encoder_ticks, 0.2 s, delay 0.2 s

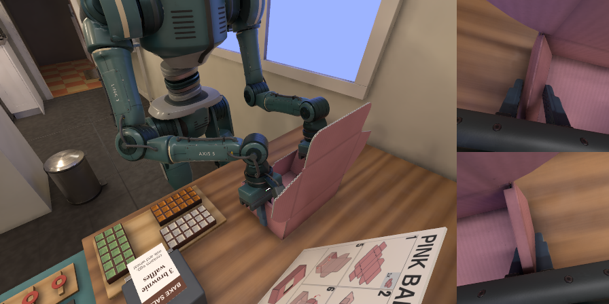R joints 25 12 -42 85 14 -84 43, 487 -102 21, 28 -3 -96, -5 -100 1, 9. L joints 15 -3 -14 90 -2 -88 12, 496 129 44, 30 -2 -95, -5 -100 1, 32. Torso joints 483. Base. Camera 695 -395 514, -62 51 -60, 65 76 -3
2334,2188,1567,3012,2208,1089,2533,9,2218,2019,1885,3069,2028,1052,2180,32,483,0,0,2048

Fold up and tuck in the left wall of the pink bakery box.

2334,2183,1557,2993,2198,1093,2534,0,2215,2029,1891,3057,2032,1067,2173,13,482,0,0,2048
